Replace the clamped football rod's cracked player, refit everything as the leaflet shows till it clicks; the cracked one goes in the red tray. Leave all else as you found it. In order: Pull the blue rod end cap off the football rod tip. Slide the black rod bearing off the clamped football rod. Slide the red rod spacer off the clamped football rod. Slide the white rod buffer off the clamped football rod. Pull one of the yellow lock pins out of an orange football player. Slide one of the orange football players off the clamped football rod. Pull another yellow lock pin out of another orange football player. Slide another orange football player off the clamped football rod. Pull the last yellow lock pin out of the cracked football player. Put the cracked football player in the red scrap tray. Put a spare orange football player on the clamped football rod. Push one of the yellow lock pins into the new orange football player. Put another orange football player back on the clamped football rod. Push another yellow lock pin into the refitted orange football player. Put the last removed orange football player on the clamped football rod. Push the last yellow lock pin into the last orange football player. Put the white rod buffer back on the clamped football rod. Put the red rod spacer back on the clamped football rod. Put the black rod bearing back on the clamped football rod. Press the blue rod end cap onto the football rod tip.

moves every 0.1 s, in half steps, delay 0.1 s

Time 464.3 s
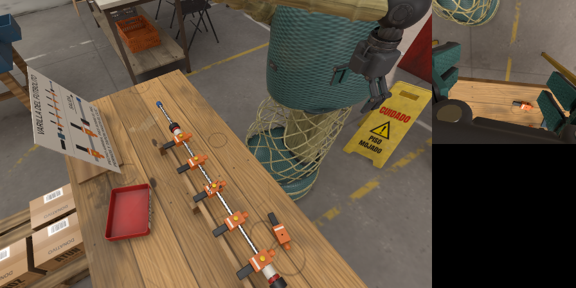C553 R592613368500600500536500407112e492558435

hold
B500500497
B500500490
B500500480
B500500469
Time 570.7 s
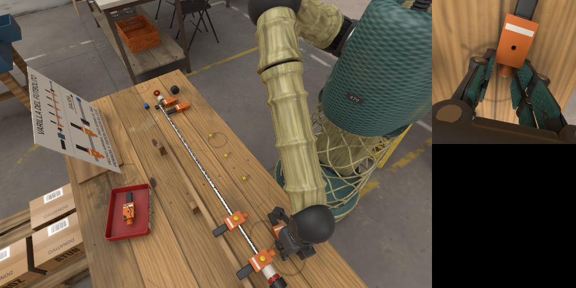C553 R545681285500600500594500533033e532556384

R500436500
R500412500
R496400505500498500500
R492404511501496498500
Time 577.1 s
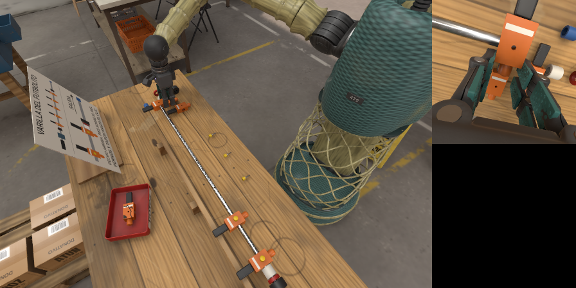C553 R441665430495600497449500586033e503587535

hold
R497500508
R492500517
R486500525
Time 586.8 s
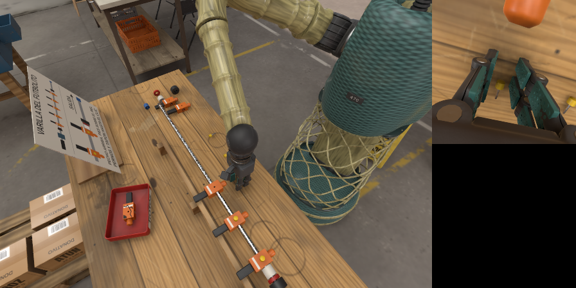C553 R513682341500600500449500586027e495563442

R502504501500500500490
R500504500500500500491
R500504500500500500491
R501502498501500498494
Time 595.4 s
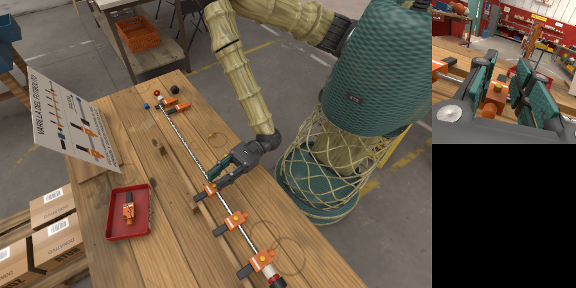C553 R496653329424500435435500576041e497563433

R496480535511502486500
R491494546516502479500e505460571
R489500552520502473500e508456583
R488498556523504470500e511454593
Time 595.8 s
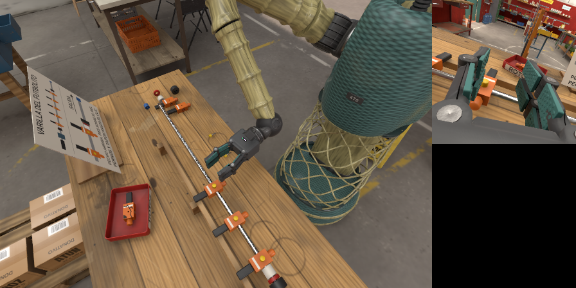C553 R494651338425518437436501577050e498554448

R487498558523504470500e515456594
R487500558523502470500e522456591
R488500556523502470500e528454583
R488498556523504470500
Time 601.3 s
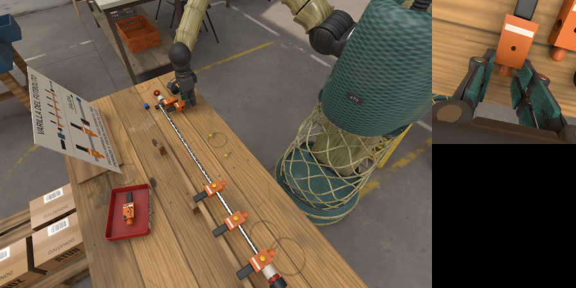C553 R461675443500600500454500589033e516551527

R484440528500496503500
R475464544499494504500e532472514
R457482540498494503500e524452478
R442488524498494503500e503472472
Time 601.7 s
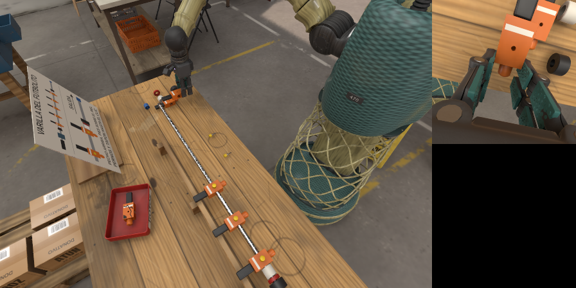C553 R455666450498600498451501587033e522545530

R428494496499496504500
R414498471
R423502453
R448502443
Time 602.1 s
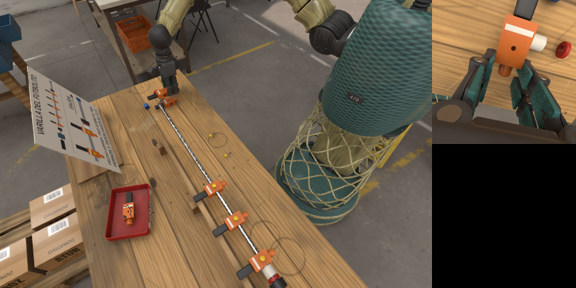C553 R438665446497600498449500586033e514548522

R480496447
R504494458
R512496474499498502500
hold
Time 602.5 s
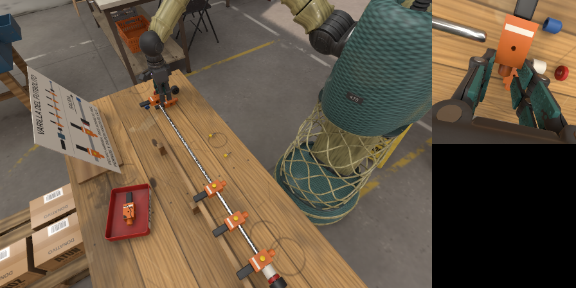C553 R436665437496600498449500586033e511548515

hold
hold
hold
hold
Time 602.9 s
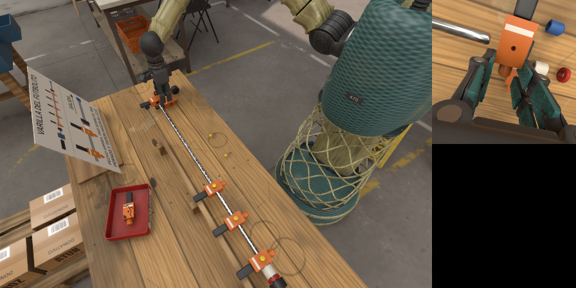C553 R436665437496600497449500586033e511548515

hold
R504498498
hold
R501496498
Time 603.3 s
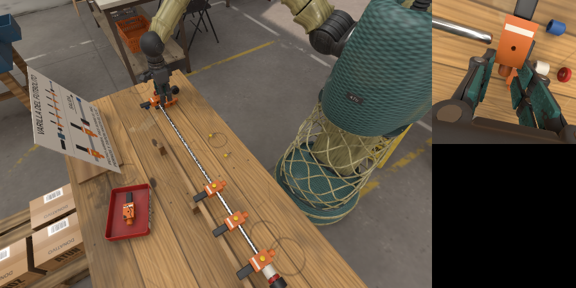C553 R437665437496600497449500586033e511548515

hold
hold
R506500492
R512500481500502500500
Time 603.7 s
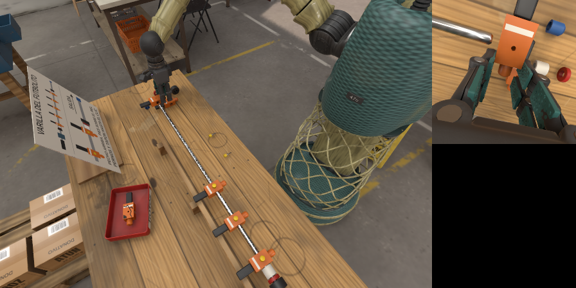C553 R437665437496600497449500586033e511548515

R516498475
R518498473
R516498475
R514498478
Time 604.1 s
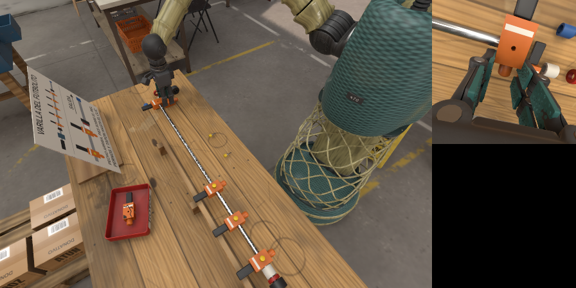C553 R440665431496600498449500586033e510546511

R508498486
hold
hold
hold
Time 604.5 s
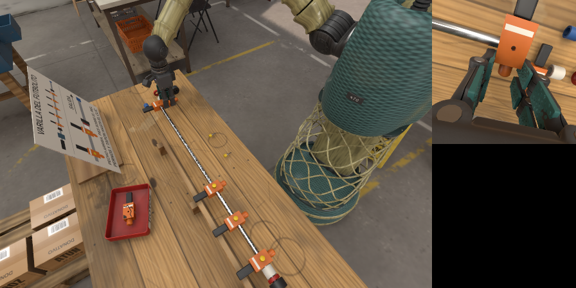C553 R441665430496600497449500586033e510546510

hold
hold
R500500500
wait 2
R508500486e501492486
R519500472e500486473
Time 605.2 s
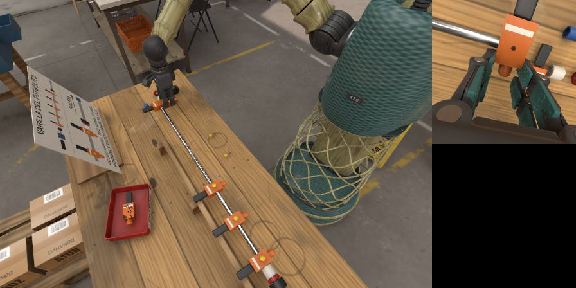C553 R441665429496600497449500586033e510545509

R532500447
R543500430
R550500420
R553500415
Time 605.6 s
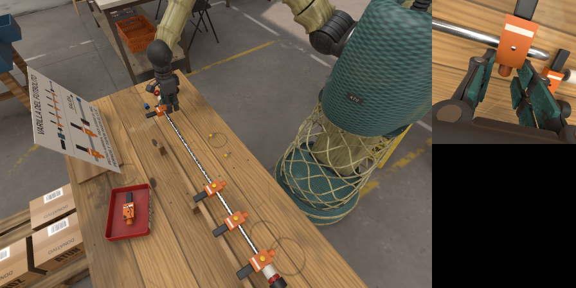C553 R448665417496600498449500586033e510541498

R553500412
R553500412e499480427
R553500415e502480424
R553502415
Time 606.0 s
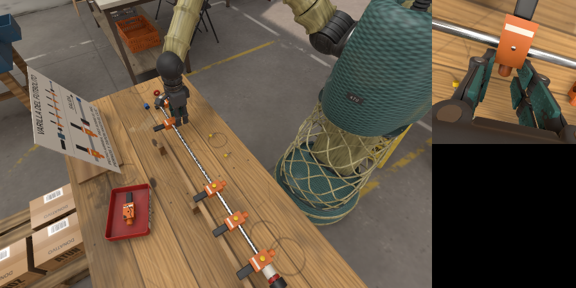C553 R459665398496600498449500586033e510536482

R553502415
R553502415
R552502414
R551502416e510492423
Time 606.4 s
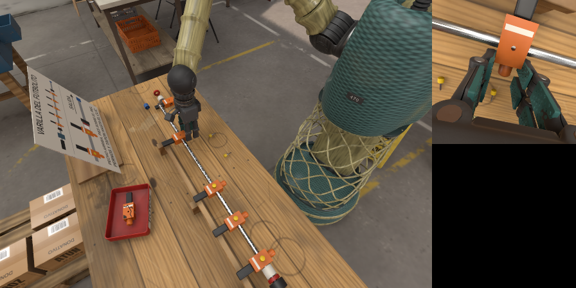C553 R471665380495600497449500586033e511533466

R550502420
R546502425502500497500
R537500440503500492500
R528500453504498491500
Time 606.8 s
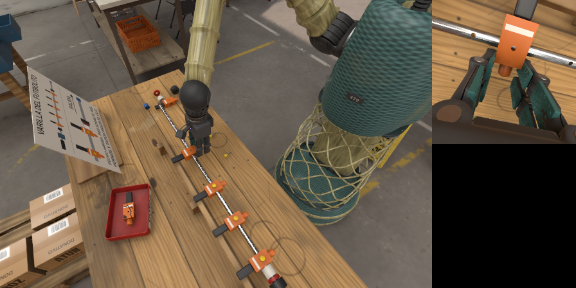C553 R481665362497600498450500586033e513533452

R518500469
R513502480502500497500
R507502490
R501502498501500498517
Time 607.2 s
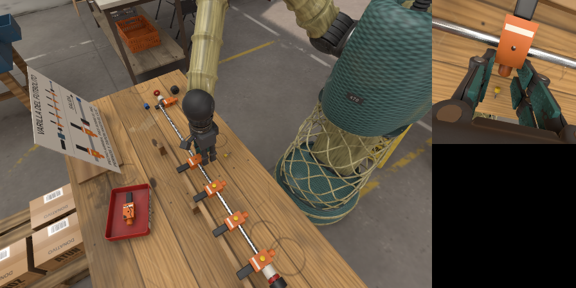C553 R485664356500600500449500586033e513534447

hold
hold
hold
hold
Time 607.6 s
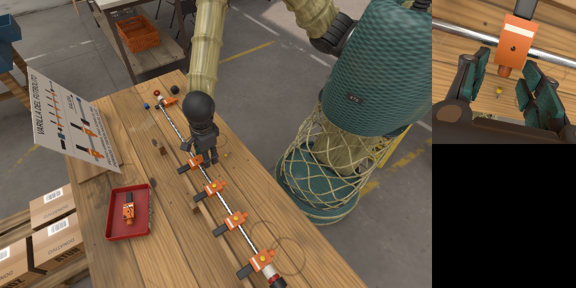C553 R485665356501600500449500586050e512534447

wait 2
R500500500
hold
R499502502
hold
R500500500
